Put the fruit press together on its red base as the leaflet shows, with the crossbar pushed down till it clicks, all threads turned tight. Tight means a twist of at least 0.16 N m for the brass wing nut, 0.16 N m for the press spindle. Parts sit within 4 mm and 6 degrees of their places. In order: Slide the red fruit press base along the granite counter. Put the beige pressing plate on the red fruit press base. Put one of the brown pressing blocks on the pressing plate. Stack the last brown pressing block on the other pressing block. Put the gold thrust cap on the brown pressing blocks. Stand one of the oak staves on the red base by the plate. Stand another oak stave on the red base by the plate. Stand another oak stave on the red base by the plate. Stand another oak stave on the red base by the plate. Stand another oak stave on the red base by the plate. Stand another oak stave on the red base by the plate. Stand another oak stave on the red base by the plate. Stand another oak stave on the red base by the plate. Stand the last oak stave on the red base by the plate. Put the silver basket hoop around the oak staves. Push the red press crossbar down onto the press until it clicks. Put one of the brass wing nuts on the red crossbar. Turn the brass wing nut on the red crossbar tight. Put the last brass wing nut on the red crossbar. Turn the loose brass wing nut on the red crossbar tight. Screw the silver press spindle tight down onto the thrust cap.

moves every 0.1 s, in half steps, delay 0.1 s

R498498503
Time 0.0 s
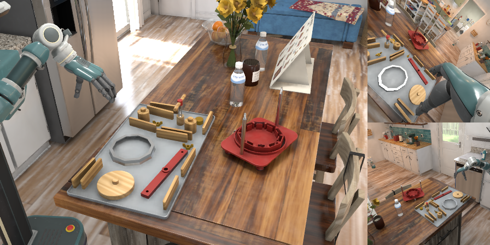C534 R428649511500600501600500493096t515488623i521606624m504606625r487607622l472604602e362639451

R498496503
R498488503e498490499
R498476503e497478498
R498466503e497468498
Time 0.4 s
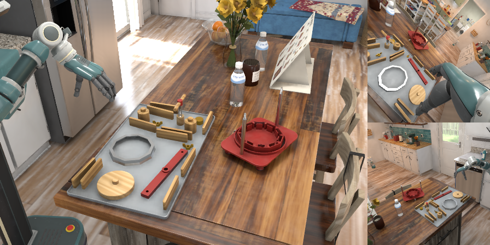C534 R428646511500600501600500493096t515488623i521606624m504606625r487607622l472604602e362637452

R498456503e498462499
R498448503e500458500
R498452503e500460500
R498458503e498464499
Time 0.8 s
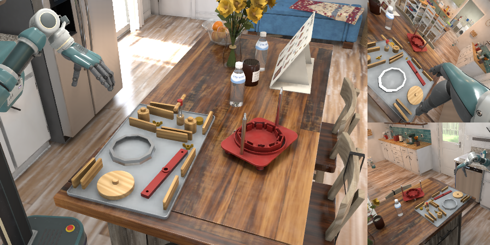C534 R428636511500600501600500493096t515488623i521606624m504606625r487607622l472604602e363628452

R498462503e497466498
R498464503e497468498
R498468503e498470496
R498460503e500464497
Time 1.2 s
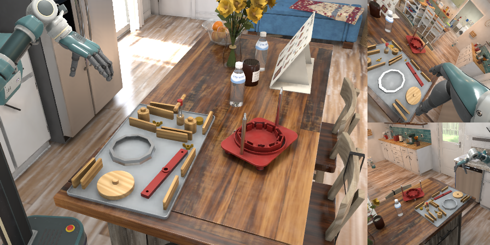C534 R428629511500600501600500493096t515488623i521606624m504606625r487607622l472604602e363620452

R499456502e497458498
R498458503e497460498
R496460502e497464498
R496462502e497466498
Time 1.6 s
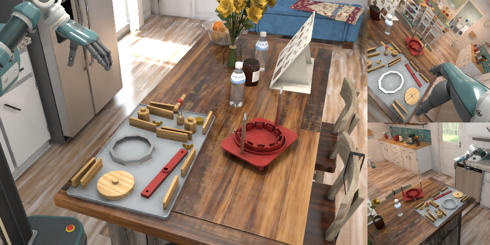C534 R428620511500600501600500493096t515488623i521606624m504606625r487607622l472604602e363611452

R498460503e498466499
R498462503e498466499
R498464503e498466499
R498464503e498466496
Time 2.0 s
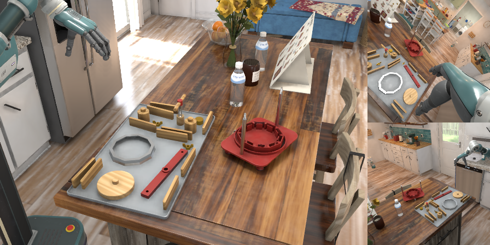C534 R428611511500600501600500493096t515488623i521606624m504606625r487607622l472604602e363603452

R498460503e497462498
R498460503e497464498
R498462503e498466499
R498470503e498470496
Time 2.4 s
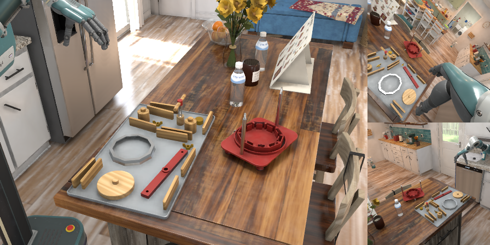C534 R428603511500600501600500493096t515488623i521606624m504606625r487607622l472604602e363594452

R498480503e496476495
hold
hold
hold
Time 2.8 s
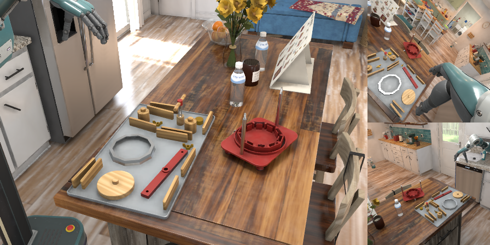C534 R428601511500600501600500493096t515488623i521606624m504606625r487607622l472604602e362591451

hold
R496496505
hold
R498498506503500500500
R500504510507500500500
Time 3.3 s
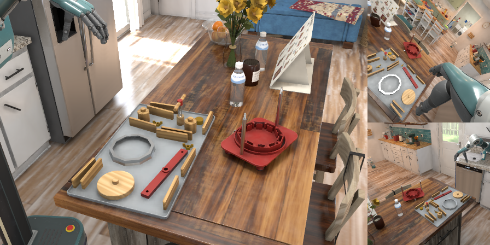C534 R428601511500600501600500493096t515488623i521606624m504606625r487607622l472604602e363591451

R501508518515500504500
R504512528525502507500
R506514535536504509500e495514494
R507514543544506511500e492516491
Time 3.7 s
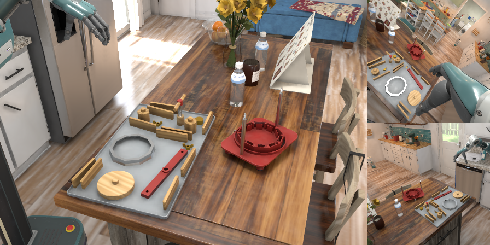C534 R429603516496599516600505493096t515488623i521606624m504606625r487607622l472604602e363594451

R506512548553508516500e494524491
R508506552563512520500e496534489
R513498552570516523500e493534490
R517488551578522527500e488532489
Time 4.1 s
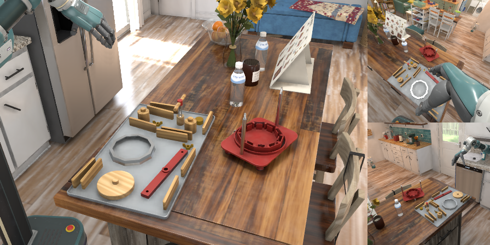C534 R431604527487582556597522491096t515488623i521606624m504606625r487607622l472604602e362599449

R524476541586528533500e488536489
R535464527593532540500e487542488
R549454505598536547500e484540488
R564450478604542552500e480540487
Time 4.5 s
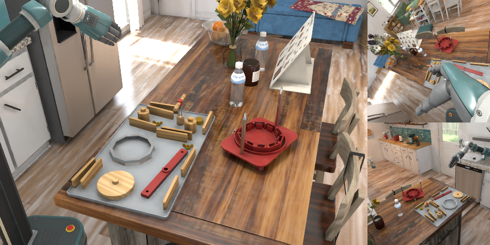C534 R438596536488527596585553496096t515488623i521606624m504606625r487607622l472604602e360607447

R577454448608548557500e475538486
R588464414611552562500
R598484378614554564500
R602512344617556564500
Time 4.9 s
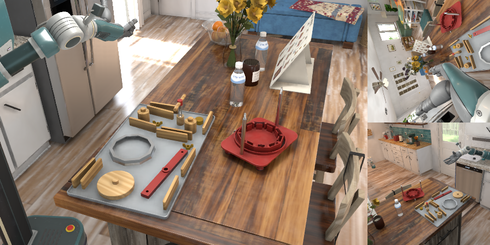C534 R458585520529452583558578525096t515488623i521606624m504606625r487607622l472604602e355615445

R597544317619560565500
R581572298620564564500
R562580293623564556500
R543570302629562545500
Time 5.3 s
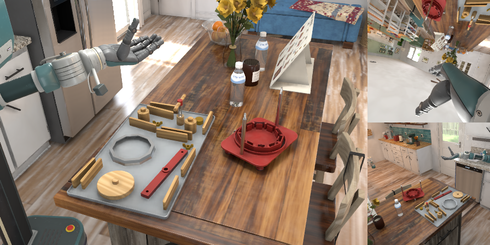C534 R480596476579438501545558567096t515488623i521606624m504606625r487607622l472604602e350621443

R527560319632560535500
R512566343631560527500
R495580368630558521500
R480592394623558516500e517508508
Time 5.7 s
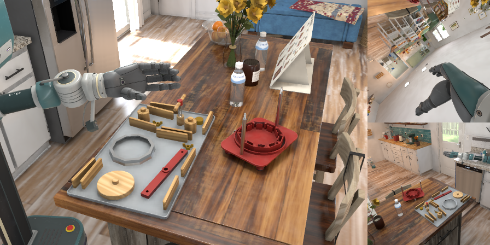C534 R485614435570497429571499570096t515488623i521606624m504606625r487607622l472604602e352623444

R469594421615558514500e515498507
R463592447608556514500e515496507
R460586470599554512500e517502508
R458578488587552511500e517504508
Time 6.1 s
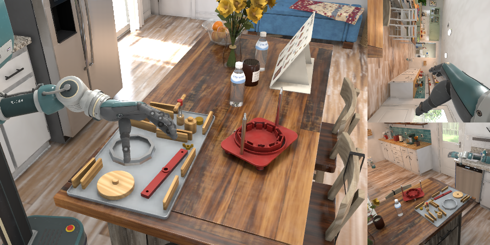C534 R477638418535566434593468517096t515488623i521606624m504606625r487607622l472604602e355623445

R459568501576548513500e517504508
R462558511566542512500e515502507
R465548516557538511500e514502505
R470536520547532511500e514500505
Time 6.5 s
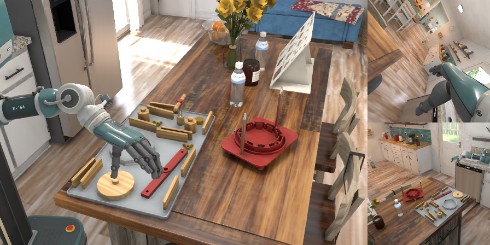C534 R467654420510595472593481468096t515488623i521606624m504606625r487607622l472604602e357623446

R475526519538526509500
R479516517530520507500
R486510512520514507500
R491504508510508503500
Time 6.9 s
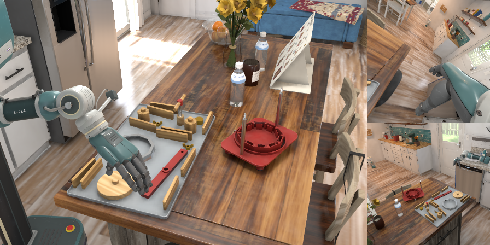C534 R462660425501600497586498448096t515488623i521606624m504606625r487607622l472604602e358623447

hold
R496498502500500500500
R498498503
hold
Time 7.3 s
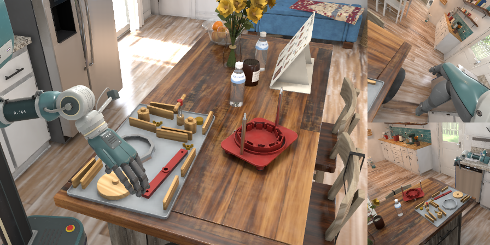C534 R462660425500600500584500446096t515488623i521606624m504606625r487607622l472604602e358623447

hold
hold
R495496504
R494496505
hold
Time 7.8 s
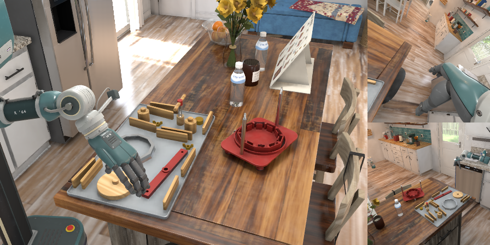C534 R462660425500600500584500446096t515488623i521606624m504606625r487607622l472604602e358623447

hold
hold
B502501502
B507506507
B515514515
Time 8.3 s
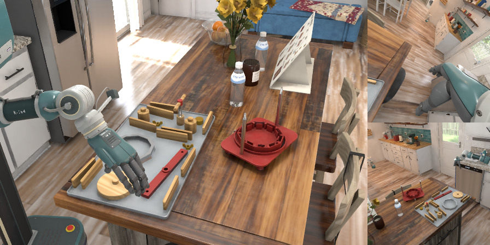C534 R462660426500600500585500447096t515488623i521606624m504606625r487607622l472604602e360623448

B523522524
R506498512 B531529533
B537534539
B541539543
